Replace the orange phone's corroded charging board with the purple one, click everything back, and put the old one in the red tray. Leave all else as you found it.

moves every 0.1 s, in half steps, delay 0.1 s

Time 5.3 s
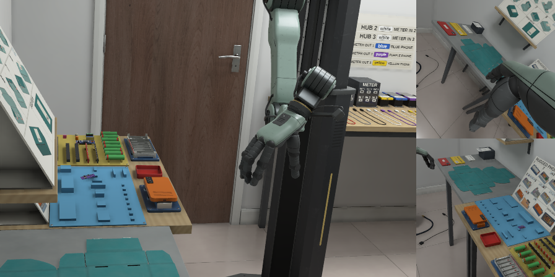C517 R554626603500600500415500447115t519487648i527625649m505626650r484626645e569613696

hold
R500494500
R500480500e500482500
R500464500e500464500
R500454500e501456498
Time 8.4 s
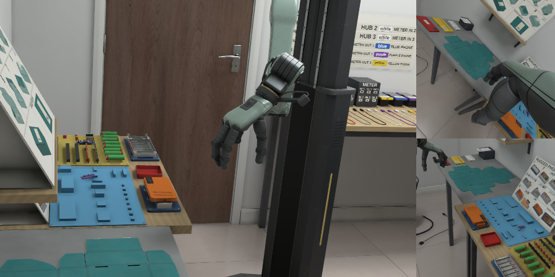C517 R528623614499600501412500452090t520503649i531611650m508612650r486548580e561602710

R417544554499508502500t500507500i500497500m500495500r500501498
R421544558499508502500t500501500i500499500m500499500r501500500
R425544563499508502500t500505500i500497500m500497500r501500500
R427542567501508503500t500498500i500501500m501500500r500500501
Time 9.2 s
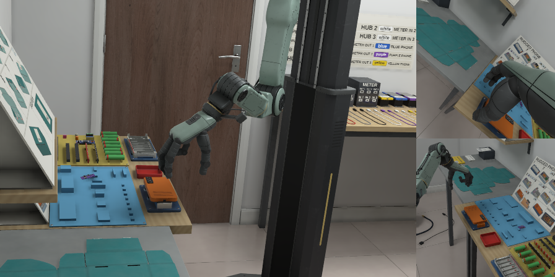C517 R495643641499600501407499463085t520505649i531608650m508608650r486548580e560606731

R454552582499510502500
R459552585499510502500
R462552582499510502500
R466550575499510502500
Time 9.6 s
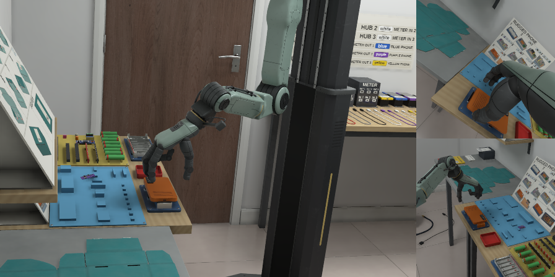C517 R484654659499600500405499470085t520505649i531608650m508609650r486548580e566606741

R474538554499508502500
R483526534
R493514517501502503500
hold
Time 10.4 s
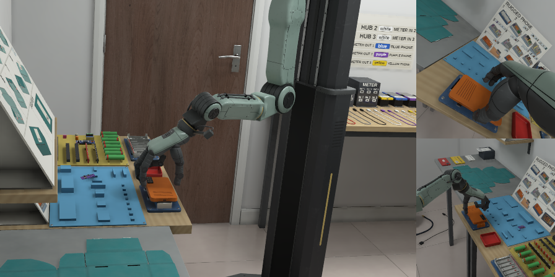C517 R479662670498600499403498475085t520505649i531608650m508609650r486548580e569606744

R502526501500502500500
R502522501
R502514501
hold
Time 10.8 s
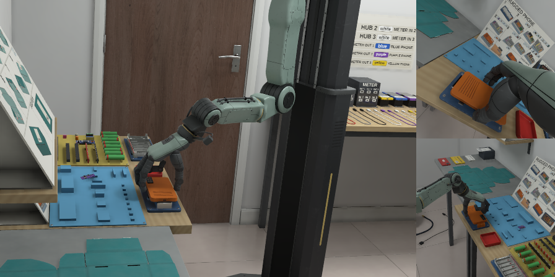C517 R480667670498600500403498476085t520505649i531608650m508609650r486548580e569606744

hold
Rt500501500i500499500m500498500
Rt500505500i500495500m500495500
Rt500508500i500492500m500492500
Rt500510500i500490500m500490500
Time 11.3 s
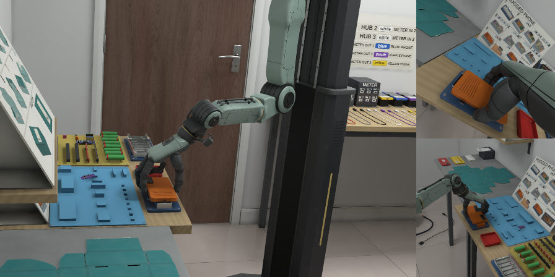C517 R480667670498600500403498476077t520509649i531604650m508604650r486548580e569606744

Rt500503500i500499500m500499500r500500499
R500500500t500513500i499495500m500495499r500500497
Rt501524498i499491500m500491498r500500496
Rt501526498i499489500m500489498
Rt501527497i499486499m500486498r500500497
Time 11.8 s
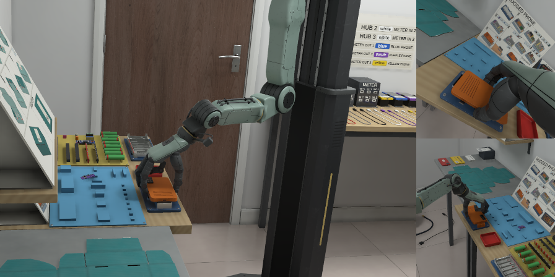C517 R480668670498600500403498476074t520511649i531603650m508603650r486549576e569606744

R497498501501500498500r500500497
R497494501500500496500r500500497
R498492499501500494500r500501497
R498490499501500494500m499487498r500501497
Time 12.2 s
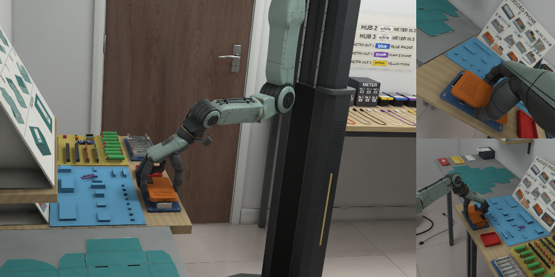C517 R479667670500600500403500476073t520510649i531602650m509603650r486549573e568606743

R498490499501500494500
R498490499t502527497r500501497
R500488500502500501500
R502486501500500504500
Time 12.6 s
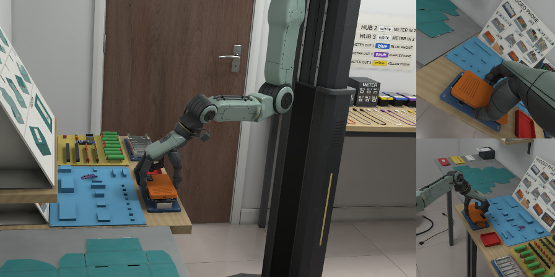C517 R479665670503600501403503476073t520510649i530602650m508603650r486550569e567606742

R503484502498500508500r500502498
R502484501498500508500
R502490501
hold
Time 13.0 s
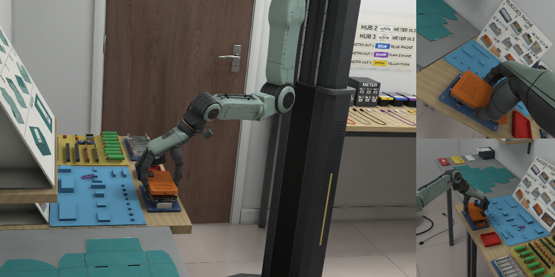C517 R479661670498600500403498476073t520510649i530602650m508603650r486552567e569606744

hold
R481488501500498500500
R459478504
R430482506500496500500
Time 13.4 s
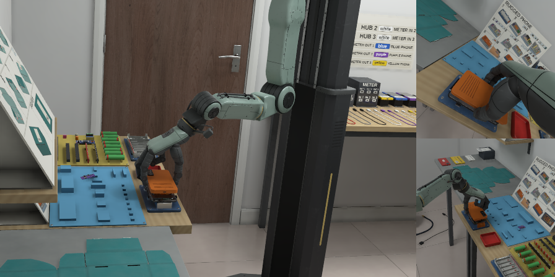C517 R477660670498600500403498475073t520510649i530602650m508603650r486552567e567606742

R406492508500492500500
R393498510500492500500
R390498511501492503500
R392498512501492503500
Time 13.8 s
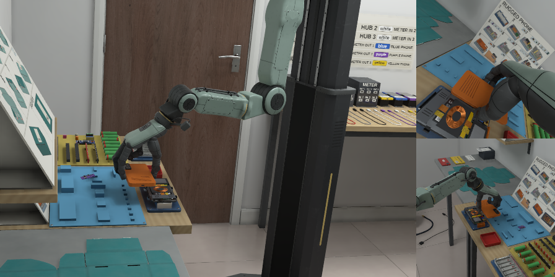C517 R456658672499600500405499470073t520510649i530602650m508603650r486552567e554605732

R393498510499492502500
R393498510499492502500
R393498510501492503500
R393502510501492503500
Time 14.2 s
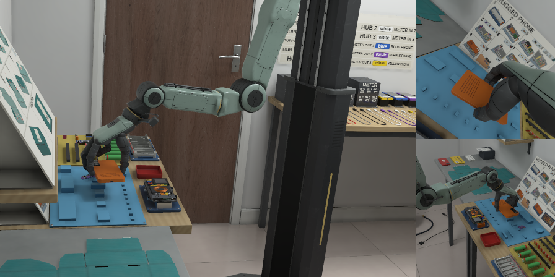C517 R432658674499600499407499463073t520510649i530602650m508603650r486552567e535601726

R396508510499492502500
R417528508499494502500
R444548505499496502500
R474550501
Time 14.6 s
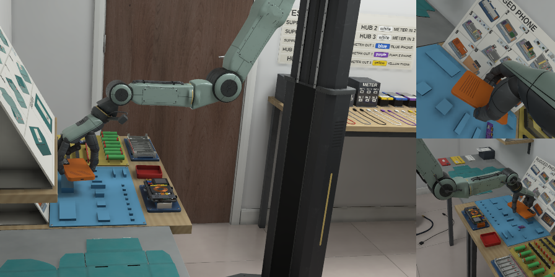C517 R412663676499600499409499458073t520510649i530602650m508603650r486552567e517593722

R493538501501500503500
R503530499
R504522498t501522498i500490500m500490499
R501512498t500508500i500496500m500496500
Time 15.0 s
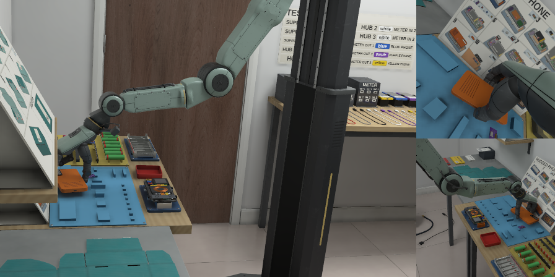C517 R410671676498600499409498458073t520510649i530602650m508603650r486552567e514591721

Rt500499500i500501500m500501500
hold
Ri500501500m500501500
Rt500499500i500501500
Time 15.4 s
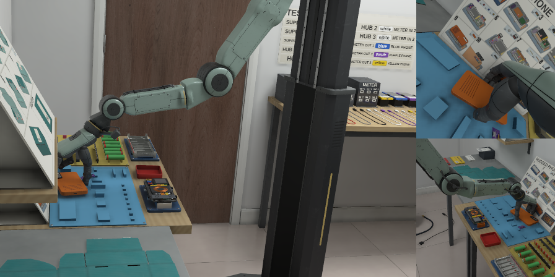C517 R410672676498600499409498458077t520508649i531604650m508604650r486552567e514591721

Rt500498500i500503500m500502500
Rt500496500i500504500m500504500
Rt500497500i500503500m500503500
Ri500501500r500498505
hold
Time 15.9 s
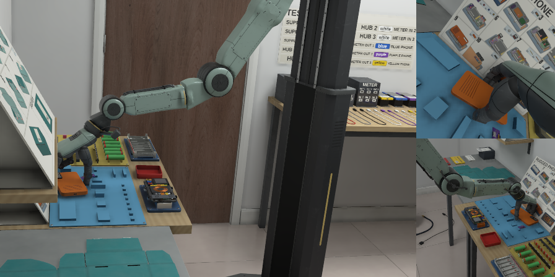C517 R410672676498600499409498458084t520505649i531608650m508607650r486552567e514591721

Rr500499503
hold
hold
R504480500
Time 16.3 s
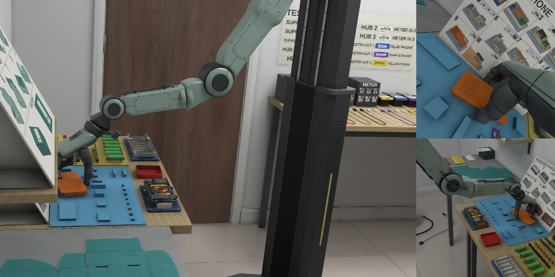C517 R410672676498600499409498458084t520504649i531608650m508607650r486551571e514591721

R511460501m500502500
R533454503501498498500m500501500r500499503
R553458505m500499500r500498505
R554468506502498497500m500499500r500499506
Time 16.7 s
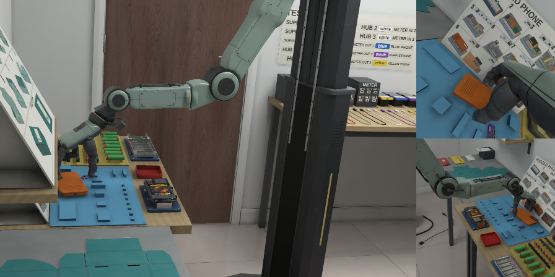C517 R416662677498600500410498457085t520504649i531608650m508608650r486549574e523596724

R542478503r500499505
R522488501
hold
Rr500500501
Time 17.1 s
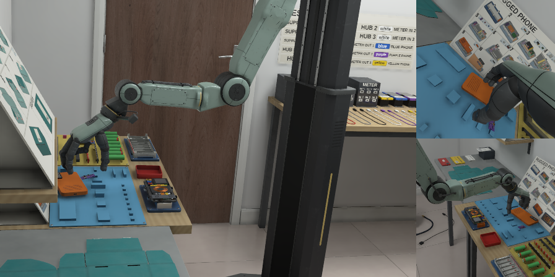C517 R422659678499600500410499457085t520504649i531608650m508608650r486548579e528599725

hold
hold
Rt500499500i499502501m500495499
Rt500494500i496508501m498478490
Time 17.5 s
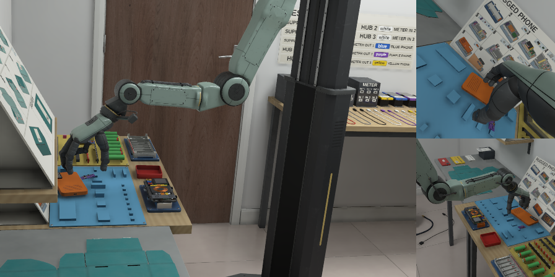C517 R422659678499600500410500457085t520504649i531609650m508606650r486548580e528598725

Rt500488500i492513500m498453468
Rt500485499i492513498m500454452
Ri495508498m498472458
Rm501491474
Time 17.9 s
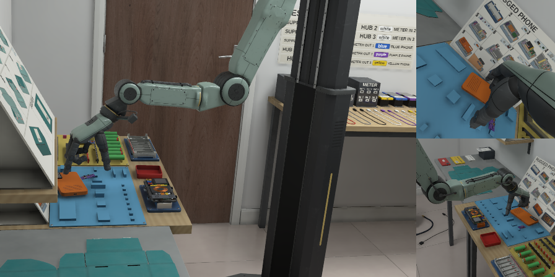C517 R422659677500600500410500457082t519489648i523624649m506554602r486548580e528598725

Ri497501499m501497492
Rm501500494
hold
hold
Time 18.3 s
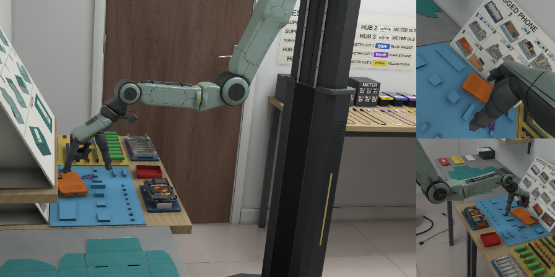C517 R422659677500600500410500457080t520488648i520621650m508552590r486548580e528598725

hold
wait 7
R515500495498492499500t500508501i500498500
R527502490498482499500t500511501i500494500
R537502487498476499500t500513501i500492500
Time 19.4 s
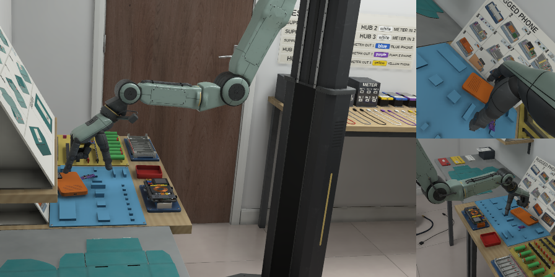C517 R424659677500600500412500453074t520492648i520617651m508552589r486548580e529599726

R544502484498474496500t500511500i500493499
R545502482498472496500t500511500i500493499
R544502484499470497500t500509499i500492500
R544502484499470497500t500510493i500491495
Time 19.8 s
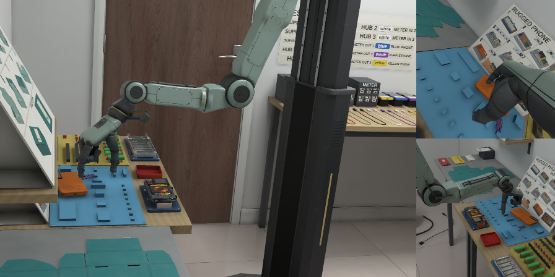C517 R434660673501600499423500436054t520507649i520607650m508552589r486548580e534601727

R545502482498472496500t501511485i500490489
R547504483499472495500t501509484i501490485
R547502483499472495500t501505488i502491486
R545502482498470496500t501506494i502491492
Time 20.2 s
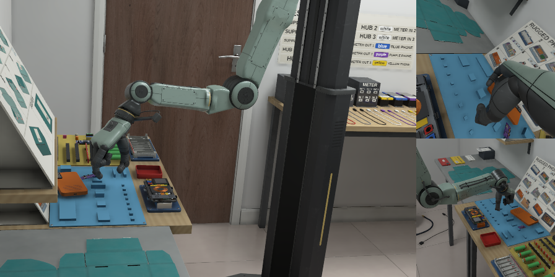C517 R444660669504600499439501421033t521521633i521592636m508552589r486548580e536602728

R543502481499470497500t501508497i502491496
R543502481500472496500t501510499i501494499
R545502482499472495500i501495500
R544502484500472496500t500505500i500495500
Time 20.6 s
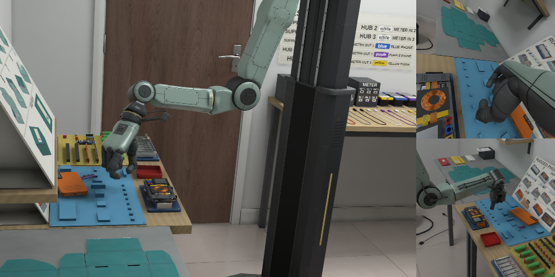C517 R454661665506600500458502409018t522530629i523582630m508552589r486548580e538602728

R545502482500472496500t500500499
R546502480500472496500t500500499i500498500
R545504482500472496500t500501500
R545502482500472496500t500501500i500497499r500500499
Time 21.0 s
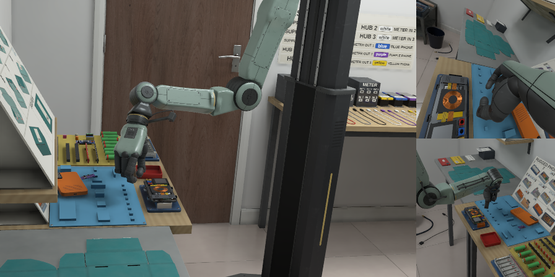C517 R464661662508600502479503402014t522533628i523578631m508552589r486548580e539602727

R545502482500470496500i500499500r500500501
R544502484500472496500t500501500i500501500r500500501
R545504482500472496500
R546508480502472497500i500501500
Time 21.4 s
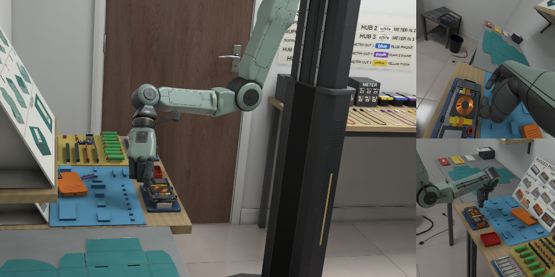C517 R474662658510599504501504400012t522534629i523578630m508552589r486548580e539602725

R542514483502474497500r500500499
R532524488501480498500
R520528493499488497500
R509518496499494497500
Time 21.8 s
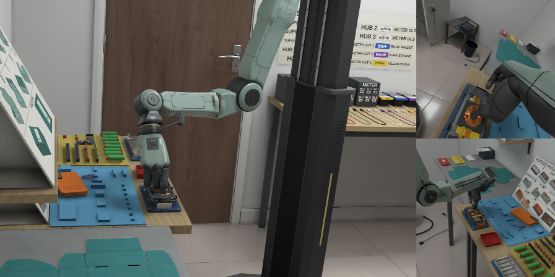C517 R483667655511599507520505402012t522534629i523578630m508552589r486548579e539602724

hold
hold
hold
R500510500
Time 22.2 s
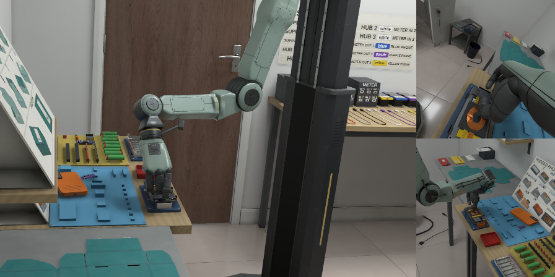C517 R483667654511599507521505402012t522534629i523578630m508552589r486548579e538602723

R498518499501500503500t500501500i500498500
R498514499t500505500i500495500
hold
Ri501496500
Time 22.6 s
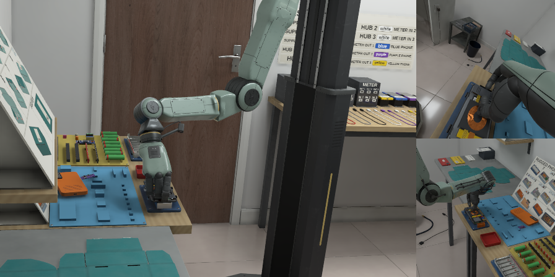C517 R483670654510599507521505402008t522537629i524575631m508552589r486548579e538602723

Rt500498500i500499500
Rt500500498i500497498m500500498r500500498
R500502500498500499500m500500496r500500496
R499500502494502499500t501502499i501497499
R499498502492502498500m500500496r500500496
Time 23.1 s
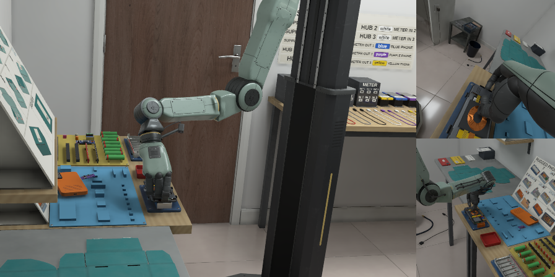C517 R483670654511599505520503402008t522537628i524574630m508553586r486548576e539602724

R499498502489500499500t500502500m500500496r500500497
R501498503488500498500t500502500i500497499m500500496r500501497
R501498503488500498500m500500497r500501498
R499500502488500498500i500497499r500501498
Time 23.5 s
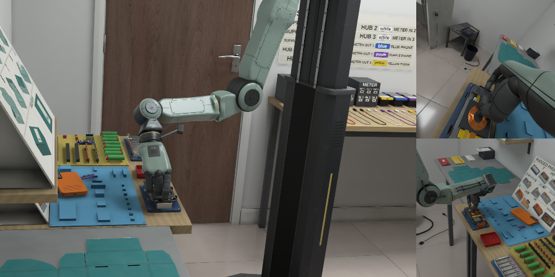C517 R483669654512599498520495402007t522537628i524573630m508553581r486549573e539602725

R499500502489502499500t500503499r500501499
R499502502492502498500
R500502500503500499500
R501504498512498502500
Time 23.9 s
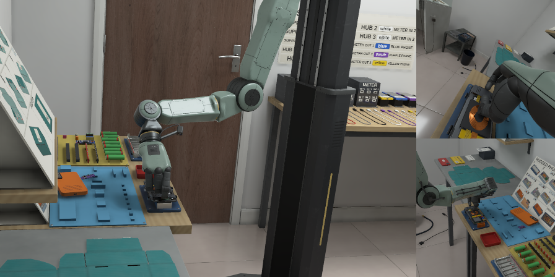C517 R483669654514599491519489402006t522538628i524573631m508553580r486550571e539602726

R502502497514498503500i500498500
R502502497514500503500i500499500
R501502498t501500500i500501500m500500502r500499502
Rt500497501i499506501m500501504r500499506
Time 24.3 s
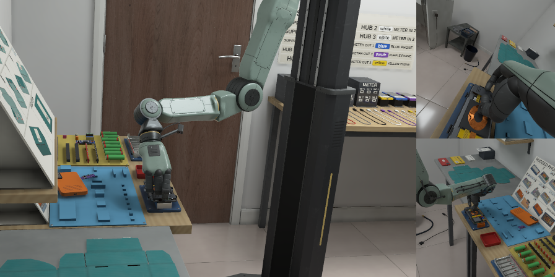C517 R483669654511599501520499402004t522538628i524570629m508553580r486550571e539602725

Rt500495500i499509501m500500505r500499507
Ri499509502m500501505r500499506
Rt500497500i499508502m500500503
Rm500500504
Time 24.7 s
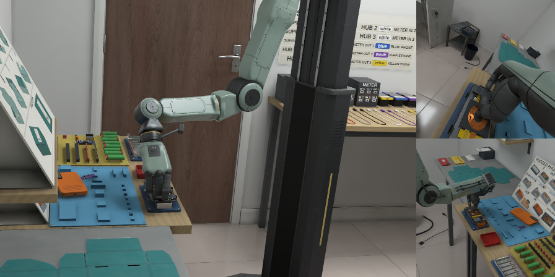C517 R483669654511599502520499402013t522534628i523579630m508553586r487548579e539602725

Ri499500500
Ri500498500
hold
Rt500499501
R500498500
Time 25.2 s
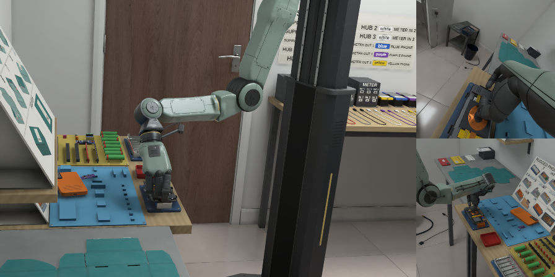C517 R483669654511599502520499402014t522533628i523580631m508553590r487548580e539602725

R500482500
R500468500500504500500
R500472500500514500500
R502484501500524500500
